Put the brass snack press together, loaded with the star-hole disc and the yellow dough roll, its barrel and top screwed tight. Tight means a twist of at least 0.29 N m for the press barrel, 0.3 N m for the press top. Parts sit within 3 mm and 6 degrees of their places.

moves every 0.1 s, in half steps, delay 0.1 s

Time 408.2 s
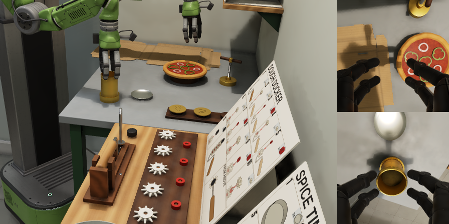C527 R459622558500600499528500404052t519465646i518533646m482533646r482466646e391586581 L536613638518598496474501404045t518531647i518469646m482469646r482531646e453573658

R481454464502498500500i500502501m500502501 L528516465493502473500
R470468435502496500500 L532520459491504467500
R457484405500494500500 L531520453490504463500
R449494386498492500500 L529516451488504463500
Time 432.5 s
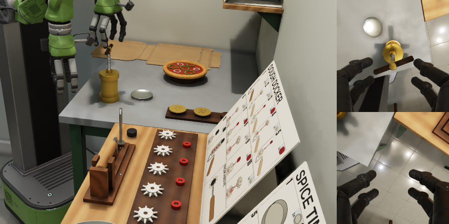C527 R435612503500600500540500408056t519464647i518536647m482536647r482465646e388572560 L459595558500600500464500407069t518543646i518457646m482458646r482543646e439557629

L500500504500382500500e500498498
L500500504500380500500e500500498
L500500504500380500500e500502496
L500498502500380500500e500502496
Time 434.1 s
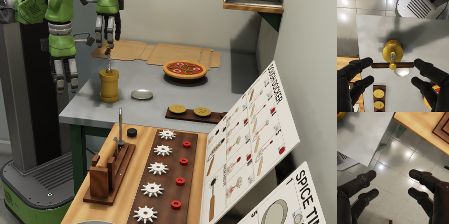C527 R435612503500600500540500408056t519464647i518536647m482536647r482465646e388572560 L459595559500600500499500600069t518543646i518457646m482458646r482543646e439557629

L500498502500382500500e502502496
L500502502500386500500
L500510502500396500500
L500532502498432500500e500532502
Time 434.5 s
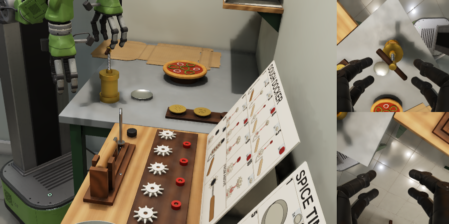C527 R435612503500600500540500408056t519464647i518536647m482536647r482465646e388572560 L459596558500600501425500566069t518543646i518457646m482458646r482543646e439558629

L500556504498468500500
L498576504500490500500
L500586502
L500586502
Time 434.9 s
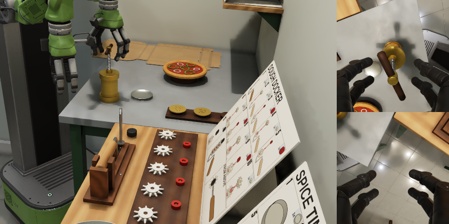C527 R435612503500600500540500408056t519464647i518536647m482536647r482465646e388572560 L459609559500600501411500546069t518543646i518457646m482458646r482543646e439567629

L500578502498500500500t500497500i500503500m500503500r500497500
L498554504t500491500i500509500m500509500r500491500
Re502498498 L500530504t500497500i500504500m500504500r500496500e500526504
L500512504t500489499i500517498m500517498r500483498
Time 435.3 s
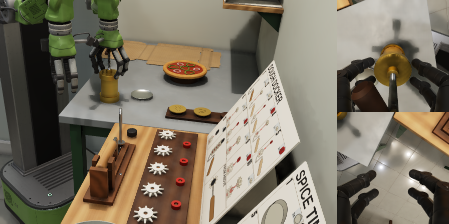C527 R435612503500600500540500408056t519464647i518536647m482536647r482465646e388572560 L459623558500600500411500546059t518537646i518462646m482462646r482538646e439576631

Lt500500501i500503500m500503500r500497500
Lt500498500i500504500m500504500r500497500
Lt500487498i500519496m500519496r500481497
Lt500476493i500534489m500534489r500466490
Lt500472491i500539485m500539485r500461486
L500502504500506500500t500477493i500534488m500534488r500466488
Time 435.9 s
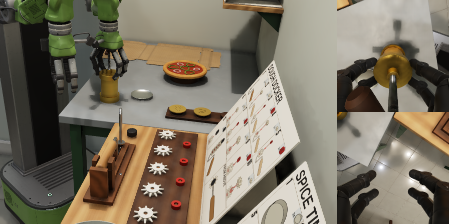C527 R435612503500600500540500408056t519464647i518536647m482536647r482465646e388572560 L459624558500600500411500546052t519534646i518466646m482466646r482534646e439578631

L500504504500530500500t499480494i500531490m500531490r500470490
L500508504500560500500t499482496i500529492m500528492r500472492
L500510504500588500500t499483496i500527493m500527493r500474493
L499512506500608500500i500526493m500526493
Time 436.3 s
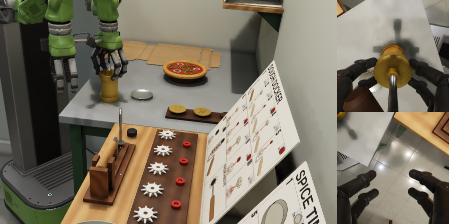C527 R435612503500600500540500408056t519464647i518536647m482536647r482465646e388572560 L459624558500600500423500564051t519534646i518466646m482467646r482533646e438577631

L499512506500618500500t499484496i500525493m500525493r500475493
L499512506500620500500
L499512506500618500500m500524494r500476494
L499512506500618500500
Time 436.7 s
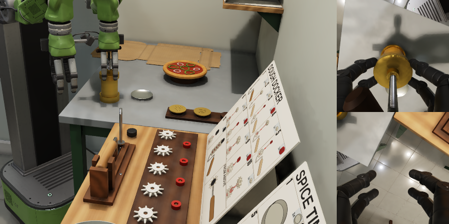C527 R435612503500600500540500408056t519464647i518536647m482536647r482465646e388572560 L459624558500600500494500600052t519534646i518466646m482467646r482534646e438575632

L499512506500618500500e499486506
Re500498500 L499512506500618500500e499482506
L499512506500618500500
L499512506500620500500m500525493r500475493
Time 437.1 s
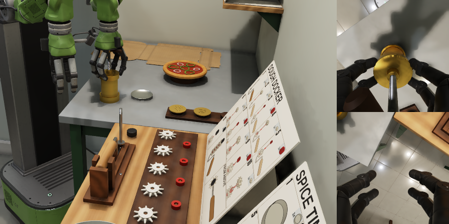C527 R435612503500600500540500408056t519464647i518536647m482536647r482465646e388572560 L459624558500600500572500570052t519534646i518466646m482467646r482534646e438571632

L499512506500620500500
L499512506500620500500
L499512506502620500500
L501512506502618500500
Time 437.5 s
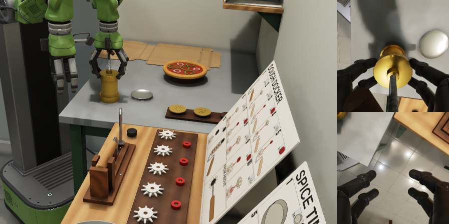C527 R435612503500600500540500408056t519464647i518536647m482536647r482465646e388572560 L459624558500600499600500490052t519534646i518466646m482467646r482534646e438568633

L501514506500618500500
L501516508500618500500
L499518508500618500500
L501520508502618500500
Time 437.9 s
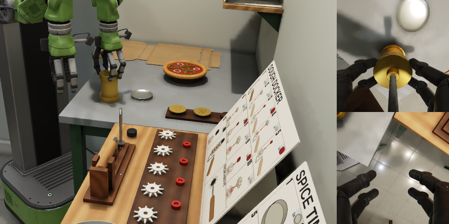C527 R435612503500600500540500408056t519464647i518536647m482536647r482465646e388572560 L459625558500600499558499418052t519534646i518466646m482467646r482534646e438566633

L501520508502620500500
L499522508500620500500
L499522508500618500500
L499522508502618500500
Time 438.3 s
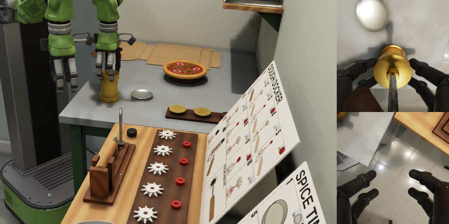C527 R435612503500600500540500408056t519464647i518536647m482536647r482465646e388572560 L459625558500600499475499403052t519534646i518466646m482467646r482534646e438563633

L499522508500620500500
L499522508500618500500
L499522508500618500500
L499522508500616500500
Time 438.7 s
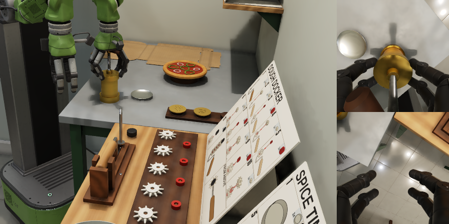C527 R435612503500600500540500408056t519464647i518536647m482536647r482465646e388572560 L459625558500600500410500455052t519534646i518466646m482467646r482534646e438560633

L499522508500602500500
L499522508500580500500
L499520508500546500500
hold
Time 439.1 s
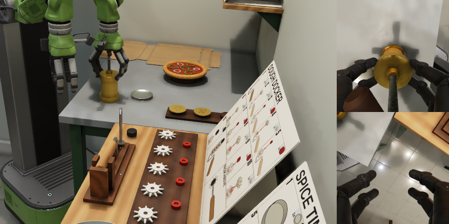C527 R435612503500600500540500408056t519464647i518536647m482536647r482465646e388572560 L459625558500600500403500526052t519534646i518466646m482467646r482534646e438557633

hold
L499520508500502500500
Lt500487498i500519496m500519496r500481496
L499514506t500496499i500507499m500507499r500493499
L500508504t500501500i500499500m500499500r500501500
L500502502t500501500i500499500m500499500r500501500
L500496502500498500500t500501500i500498500m500498500r500501500e500508500
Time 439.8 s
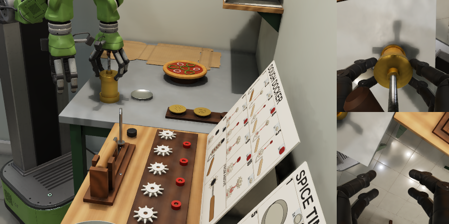C527 R435612503500600500540500408056t519464647i518536647m482536647r482465646e388572560 L459625558500600500405500532054t519536646i518465646m482466646r482535646e438557632

L500496502500476500500t500502500i500498500m500498500r500501500
L500496502500450500500t500503500i500497500m500497500r500503500
L500498502500424500500r500503500
L500500502500410500500
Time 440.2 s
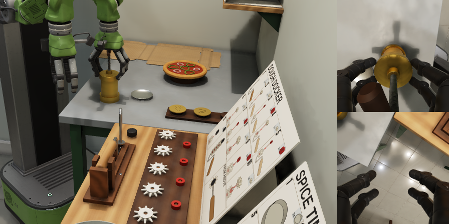C527 R435612503500600500540500408056t519464647i518536647m482536647r482465646e388572560 L460624558500600500401500515059t519538646i518463646m482463646r482538646e438559633

L500498502500416500500m500498500
L500500502500434500500t499497500i500503500m500503500r500497500
L500502504500462500500t499495500i500505500m500505500r500495500
L500502502
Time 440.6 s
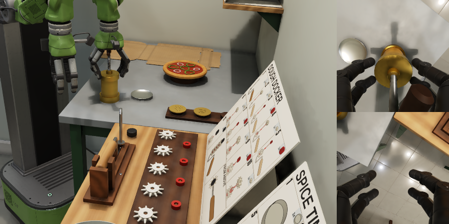C527 R435612503500600500540500408056t519464647i518536647m482536647r482465646e388572560 L460624558500600500410500457061t519539646i518462646m482462646r482539646e438561632

L500504504t500499500i500505500m500505500r500500501
L500506504t500495499i500507499m500508499r500492499
Lt500484497i500522495m500523495r500476495
Lt500473493i500535488m500536488r500461487
Lt500472492i500537486m500538486r500460486
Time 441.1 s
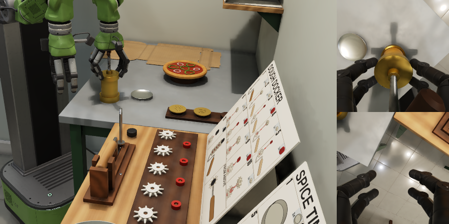C527 R435612503500600500540500408056t519464647i518536647m482536647r482465646e388572560 L460625558500600500412500452051t519535646i518467646m482466646r482536646e438562632

Lt500475493i500534488m500535488r500464488
L500506504t499480495i500529491m500530491r500470491
L499514506t499482495i500526492m500527492r500472492
L499522508500504500500t499484496i500524493m500525493r500474493
L499528510500524500500i500523494m500524494r500475494
L497532510500550500500t500485496m500523494r500476494
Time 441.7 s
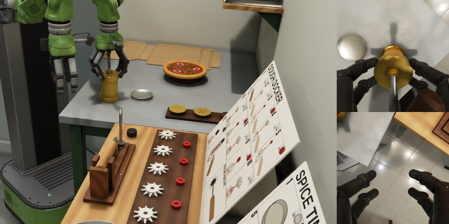C527 R435612503500600500540500408056t519464647i518536647m482536647r482465646e388572560 L460625558500600500411500455050t519534646i518468646m482467646r482535646e438562633

L497532510502568500500i500522494r500477494
L499532510502578500500
L499532510500572500500
L499532510500562500500t499484497i500523494m500524494r500475494
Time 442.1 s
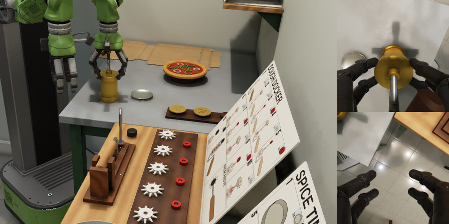C527 R435612503500600500540500408056t519464647i518536647m482536647r482465646e388572560 L459625558501600500400501500050t520534646i518468646m482467646r482536646e438561632

L499532510500550502500t499483496i500524493r500474493
L501532510500538502500
L501532510500524500500
hold
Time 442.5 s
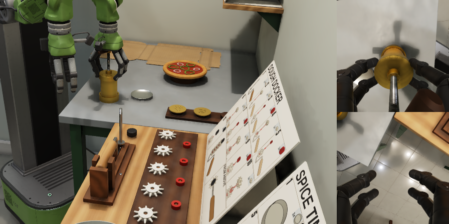C527 R435612503500600500540500408056t519464647i518536647m482536647r482465646e388572560 L459625558501600500405501530050t520534646i518468646m482467646r482536646e438560632

hold
L501524508t499487498i500518496m500519496r500480496
L501514506t500496499i500506499m500507499r500493499
L502506504t500501500i500499500m500499500r500501500
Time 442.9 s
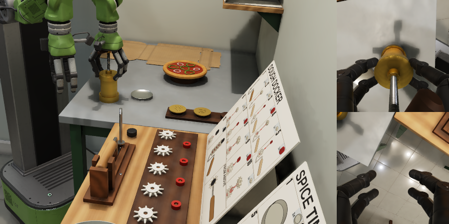C527 R435612503500600500540500408056t519464647i518536647m482536647r482465646e388572560 L459625558501600500405501532050t520534646i518468646m482467646r482536646e438559632

L500496502t500501500i500499500m500499500r500501500
L500480502t500501500i500499500m500498500r500501500
L500460502500502502500t500502500i500498500m500498500r500501500
L500428502500494502500t500505500i500493500m500494500r500505500e503484494
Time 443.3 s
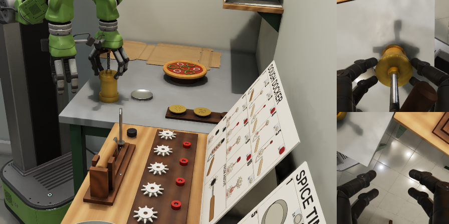C527 R435612503500600500540500408056t519464647i518536647m482536647r482465646e388572560 L459622558500600500406500533055t520537646i518466646m482465646r482539646e438559633

L498406504500486500500t499509500i500489500m500490500r500509500e503484492
L498394502500476500500r500507500e503478488
L500398502502468500500i500494500m500494500e506472482
L509422507502466500500e508478485
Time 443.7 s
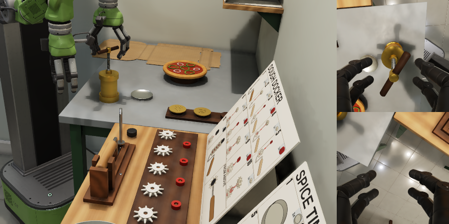C527 R435612503500600500540500408056t519464647i518536647m482536647r482465646e388572560 L459603558500600499402500520073t519545646i518456646m482456646r482546646e438555632

L523448514500468500500e511484495
L549476533500468500500e515492510
L574490549502464500500e522500518
Re502498498 L592500563502454500500e528516519
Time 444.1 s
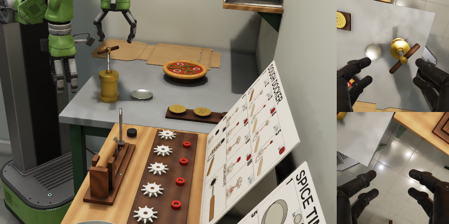C527 R435612503500600500540500408056t519464647i518536647m482536647r482465646e388572560 L467593563500600499400500496075t519546646i518454646m482454646r482546646e440552632

L598498564500444500500
L583500554500442500500
L560500540502448500500
L532500523502466498500
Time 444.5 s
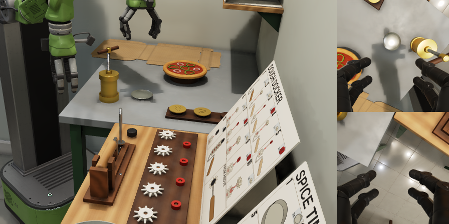C527 R435612503500600500540500408056t519464647i518536647m482536647r482465646e388572560 L485593574499600499410499457075t519546646i518454646m482454646r482546646e446554637

hold
L500500502500498498500
hold
L498498502500500500500
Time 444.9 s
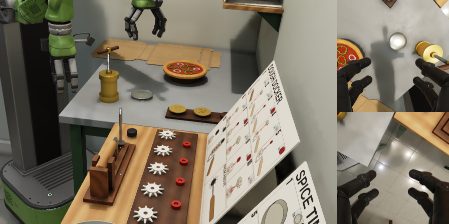C527 R435612503500600500540500408056t519464647i518536647m482536647r482465646e388572560 L488593576500600500415500448075t519546646i518454646m482454646r482546646e447555637

hold
L500500502
hold
hold
hold
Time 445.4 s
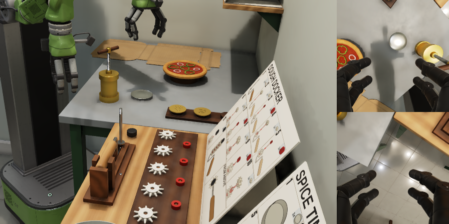C527 R435612503500600500540500408056t519464647i518536647m482536647r482465646e388572560 L488593576500600500415500448075t519546646i518454646m482454646r482546646e447555637

hold
hold
hold
hold
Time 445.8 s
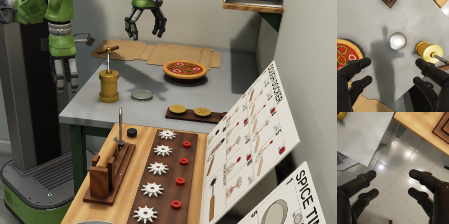C527 R435612503500600500540500408056t519464647i518536647m482536647r482465646e388572560 L488593576500600500414500448075t519546646i518454646m482454646r482546646e447555637

hold
hold
hold
hold
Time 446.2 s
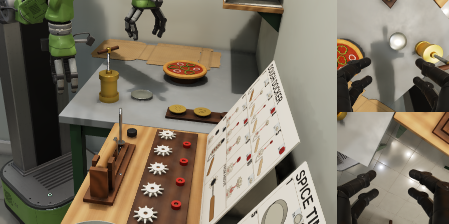C527 R435612503500600500540500408056t519464647i518536647m482536647r482465646e388572560 L488593576500600500414500448075t519546646i518454646m482454646r482546646e447555637

done
